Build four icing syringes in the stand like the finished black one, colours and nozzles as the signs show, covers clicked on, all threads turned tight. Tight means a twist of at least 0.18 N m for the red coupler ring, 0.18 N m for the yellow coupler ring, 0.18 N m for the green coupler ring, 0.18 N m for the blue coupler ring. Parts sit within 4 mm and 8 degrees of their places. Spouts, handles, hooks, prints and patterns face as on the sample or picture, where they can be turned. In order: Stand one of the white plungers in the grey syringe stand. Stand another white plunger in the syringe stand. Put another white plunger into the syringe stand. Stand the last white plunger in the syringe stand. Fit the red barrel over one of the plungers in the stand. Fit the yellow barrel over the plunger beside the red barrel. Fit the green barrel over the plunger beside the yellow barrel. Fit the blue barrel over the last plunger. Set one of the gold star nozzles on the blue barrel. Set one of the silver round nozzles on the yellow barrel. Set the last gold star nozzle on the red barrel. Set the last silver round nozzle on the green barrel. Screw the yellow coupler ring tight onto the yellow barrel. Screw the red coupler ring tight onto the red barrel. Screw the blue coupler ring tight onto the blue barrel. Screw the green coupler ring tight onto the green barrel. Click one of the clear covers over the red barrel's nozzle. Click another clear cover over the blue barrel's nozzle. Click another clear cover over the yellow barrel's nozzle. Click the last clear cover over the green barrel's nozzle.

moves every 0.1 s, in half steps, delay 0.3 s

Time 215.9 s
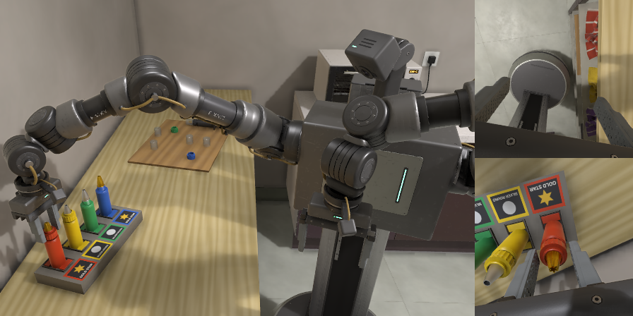C530 R389651425500600500470500405033e454564448 L550634390500600500407500536110e611545381

hold
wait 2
R500500500500546500500
R500500500500592500500
R500500500500614500500
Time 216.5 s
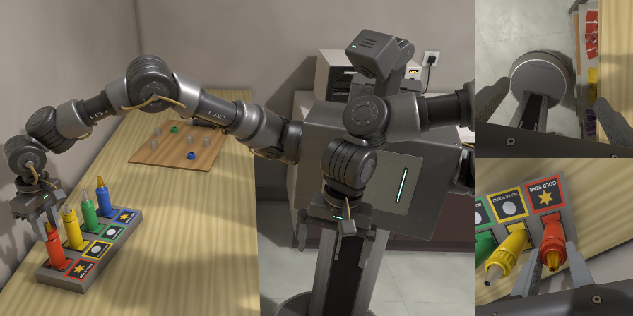C530 R389651425500600500470500405032e455564448 L550634390500600500407500536110e611545381

R500500500500616500500
R500500500500616500500
R500500500500614500500
R500500500500616500500e489504521
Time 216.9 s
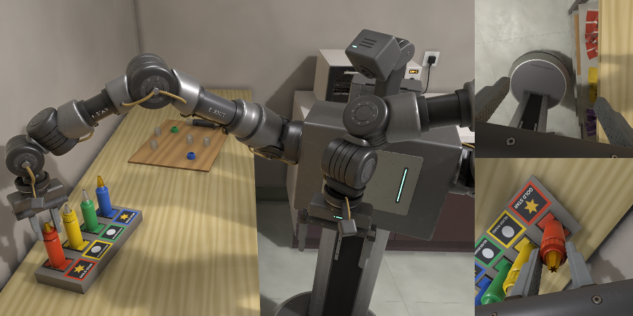C530 R389651425500600500420500440032e454563450 L550634390500600500407500536110e611545381

R498500499502616501500
R498500499502614501500
R498500499501614503500
R499500502501614503500
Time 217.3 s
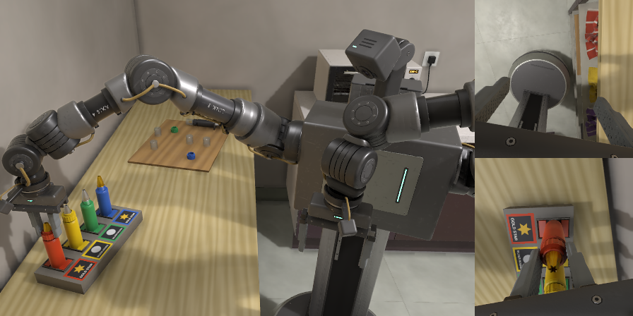C530 R389651425501600500402501519032e453563454 L550634390500600500407500536110e611545381

R497500501499614502500
R497500501500614500500
R500502500502614501500
R500502500502616501500
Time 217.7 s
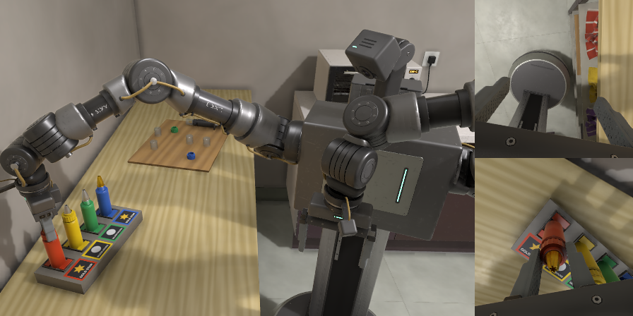C530 R389651425501600500448500585032e450565456 L550634390500600500407500536110e611545381

R500502500502616501500
R499502502500616500500
R497502501500616500500
R498502499500614500500
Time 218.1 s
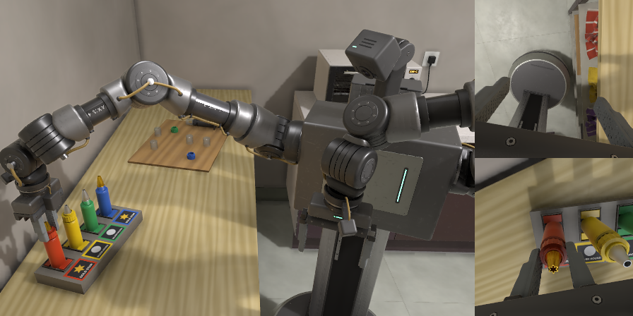C530 R389651425500600500527500596032e448569458 L550634390500600500407500536110e611545381

R498502499502612501500
R498502499502598501500
R497500501500580500500
R499500502500558500500
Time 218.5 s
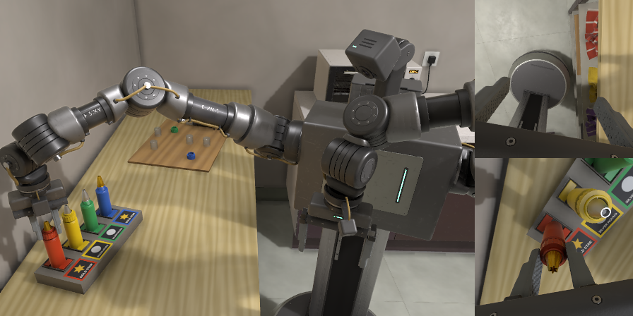C530 R389651425501600500589500545032e446573458 L550634390500600500407500536110e611545381

R499500502501542503500e498500504
R499500502501532503500
R497500501502524501500e503496499
R497500501502520501500
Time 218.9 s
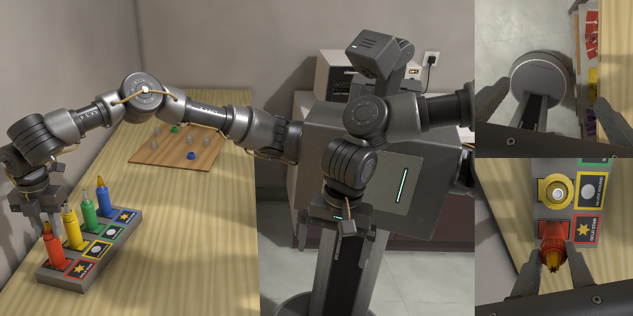C530 R389652425501600500600499494032e444576458 L550634390500600500407500536110e611545381

R498500499502516501500
hold
hold
R499500502501504503514
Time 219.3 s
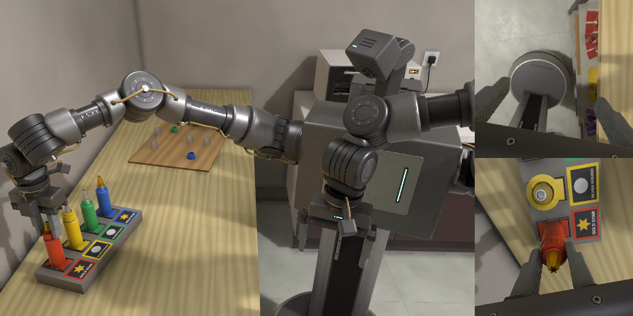C530 R389652425501600500598499479032e444576458 L550634390500600500407500536110e611545381

hold
hold
R501500498500502500500
R501500498
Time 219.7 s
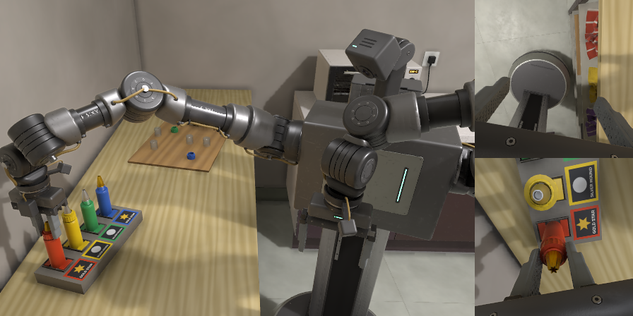C530 R389652425500600500597500477038e444576458 L550634390500600500407500536110e611545381

hold
hold
R502478501
R503454504
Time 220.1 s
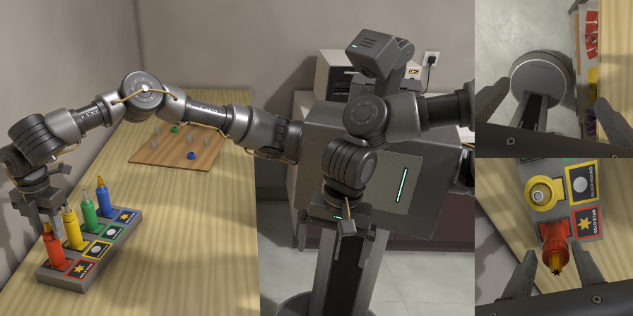C530 R389652425500600500597500476046e444576458 L550634390500600500407500536110e611545381

R510432521500496500500e522452514
R519428541500492500500
R532442568500488500500
R539464590500484500500e514444613
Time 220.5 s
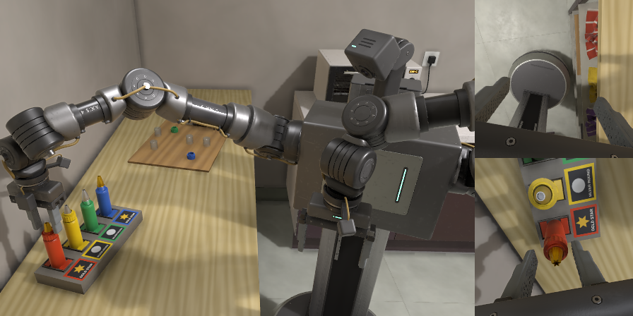C530 R389646426500600500597500476046e446574457 L549634390500600500407500536110e611545381

R541484600500482500500e515456624
R543494601500482500500e522464619
R545500600501482498500e524476616
R547500601503482499500e531478606
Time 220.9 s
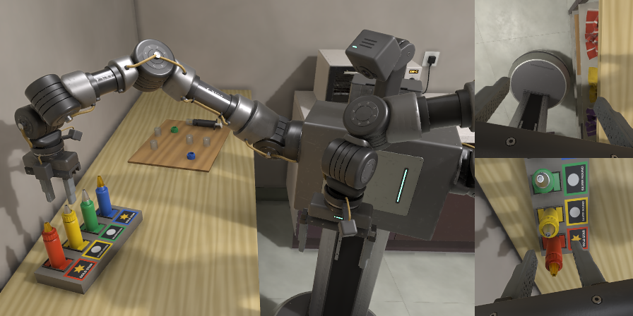C530 R396635441500600500599500486046e449561473 L550634390500600500407500536110e611545381

R545500600502482501500e537478598
R544500602500482500500e543482596
R544498602500482500500
R545500600503482499500
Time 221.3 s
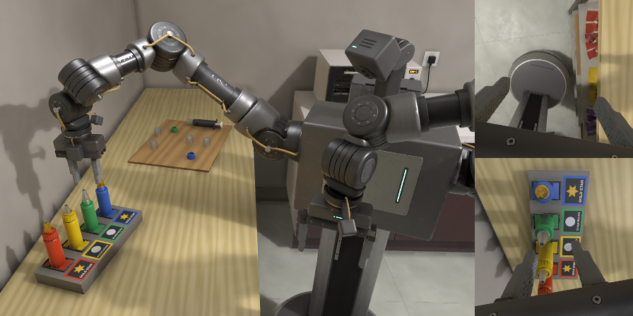C530 R405635461500600500600500499046e454556497 L550634390500600500407500536110e611545381

R543516596503484499500
R539532590501484498500
R537550586500484500500
R535562581500486500500e525536574
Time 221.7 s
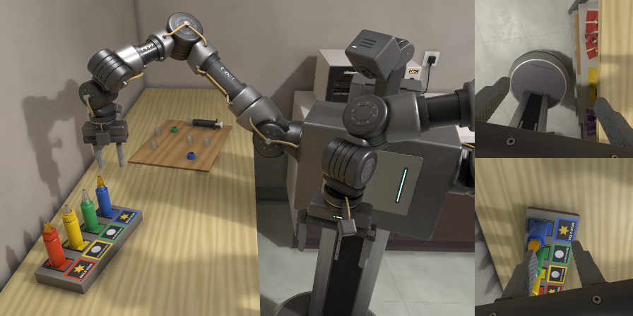C530 R414636482500600500599501512046e463553518 L550634390500600500407500536110e611545381

R534566578502486501500e523538566
R534568578502486501500
R533566576500486500500
R535566576500486500500
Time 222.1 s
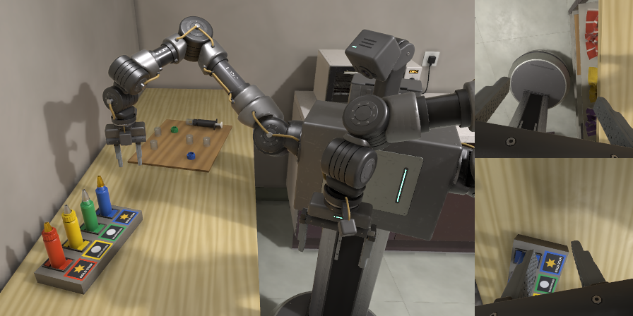C530 R422647500500600499597501522046e470558534 L550634390500600500407500536110e611545381

R533564576502488501500
R532562573503488499500
R527552561500490500500
R521540547500492500500
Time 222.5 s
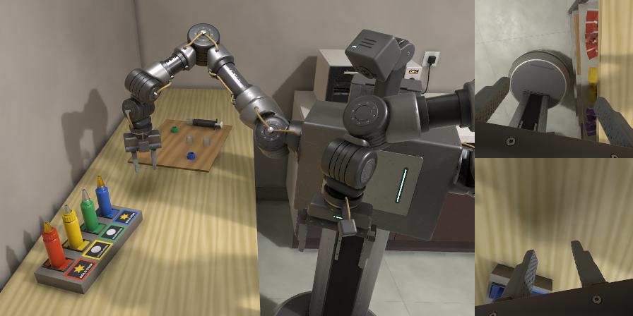C530 R429661516500600499595501532046e476565546 L550634390500600500407500536110e611545381

R514526530500494500500
R509514518
R503506508502498501500
hold
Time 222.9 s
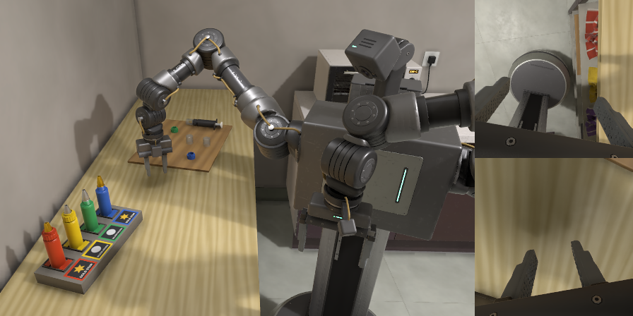C530 R434672528500600499592500539046e481570553 L550634390500600500407500536110e611545381

hold
hold
B500500495
B500500483
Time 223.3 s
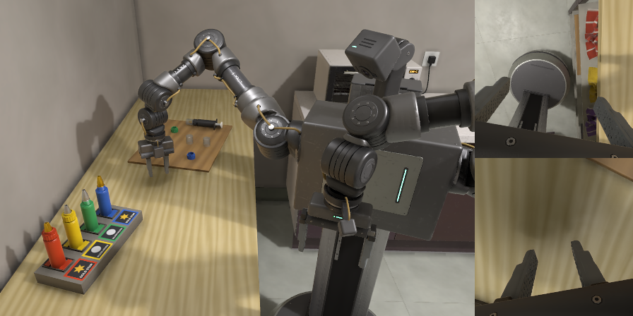C530 R434673529499600500592501540046e481571554 L550634390500600500407500536110e611545381

R501500503 B500500465
R502500505 B500500449
L498500504 B500500440
B500500438
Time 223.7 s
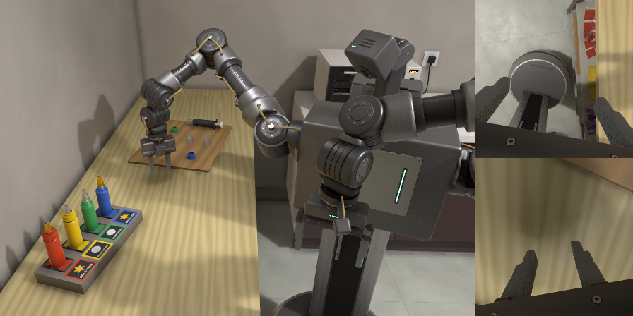C530 R436673534500600500593500537046e483571556 L547634391500600500408500539110e609545381

L500500500 B500500442
B500500452
B500500468
B500500486
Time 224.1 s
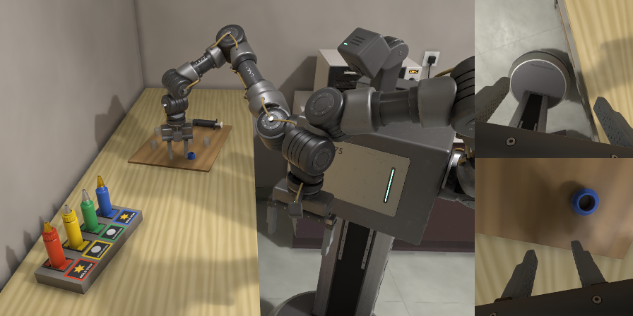C530 R450673563500600500598500519046e499570574 L532634402500600500417500555110e593545380

R498498495 L502500496
hold
hold
hold
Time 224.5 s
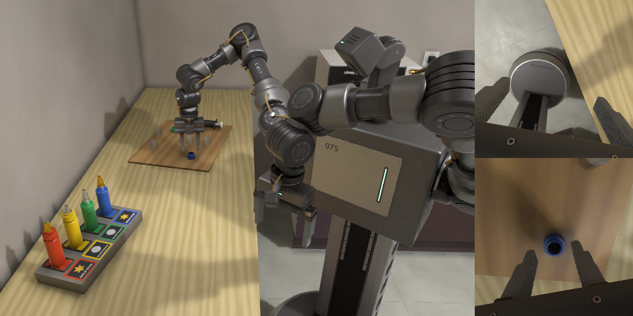C530 R457673575499600500599501511046e510570584 L526634408500600500422500562110e583545381

hold
R503510504
R504520505500502500500
R505530503
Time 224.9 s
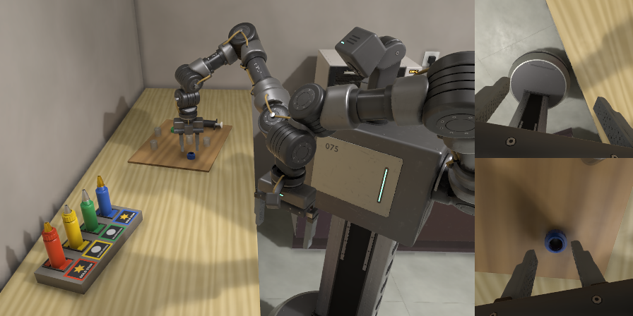C530 R457673574500600500599500512046e509570583 L527634407500600500421500562110e583545380

R504534502
R500528500
R500516500
R500506500
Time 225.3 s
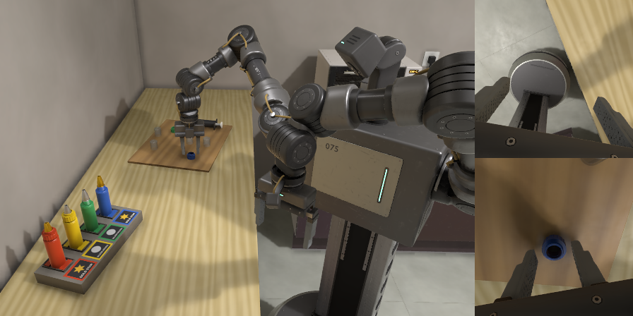C530 R458678574500600500599500511046e509573584 L527634407500600500421500562110e583545380

hold
hold
R500500500501500498460
R500500500501500498460
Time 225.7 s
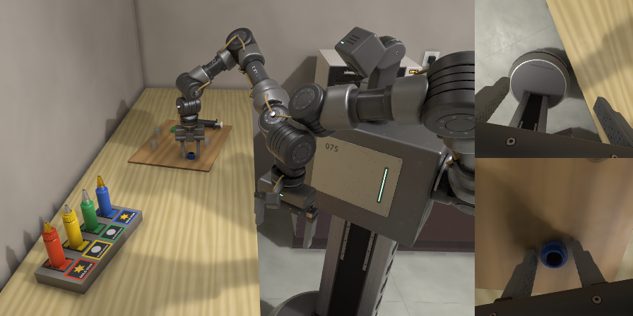C530 R457681574500600500599500511046e507575585 L527634407500600500421500562110e583545380

R500500500500500500460
R500500500500500500466
hold
hold
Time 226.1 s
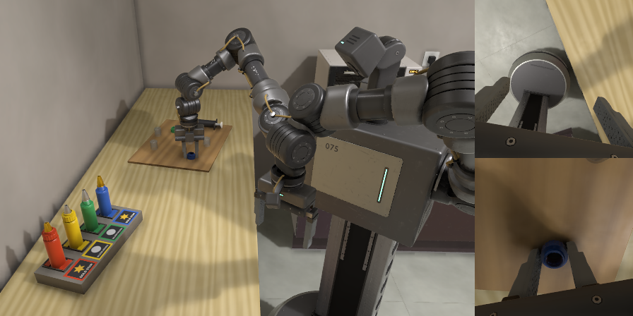C530 R457681574500600500599500511032e507575585 L527634407500600500421500562110e583545380

hold
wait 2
R497484489499490502500
R490470479500478500500
R481464463500460500500
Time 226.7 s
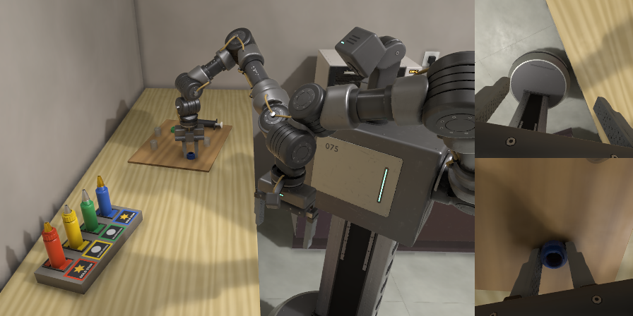C530 R457681574500600500599500511032e506575585 L527634407500600500421500562110e583545380

R473466448500446500500
R468468441500438500500
R466468440498434499500
R465468437498432499500
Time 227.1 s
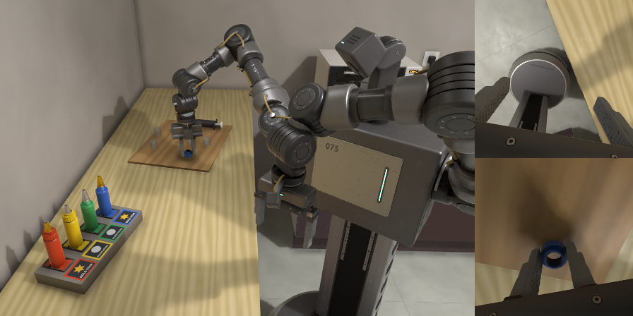C530 R455675569500600500595500531032e505572583 L527634407500600500421500562110e583545381

R466468435500432500500
R468470436500432500500
R467470438500434500500
R465468437499432502500
